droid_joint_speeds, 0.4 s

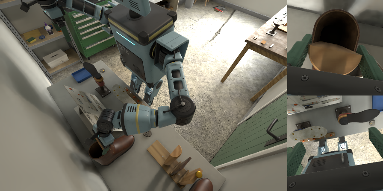R joints 131 26 -78 88 -60 115 -108, 382 -121 598, 0 0 -100, 0 -100 0, 110. L joints 100 56 -99 100 -109 64 48, 547 319 255, 41 -2 -91, -3 -100 0, 77. Torso joints 510. Base. Camera 516 606 981, -39 -42 -82, -74 67 1

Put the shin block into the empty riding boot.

[0.00, 0.00, 0.00, 0.00, 0.00, 0.00, 0.00, 0.00, -0.02, 0.01, -0.01, 0.02, -0.02, -0.02, 0.01, 0.39, 0.000, 0.000, 0.000, 0.000]
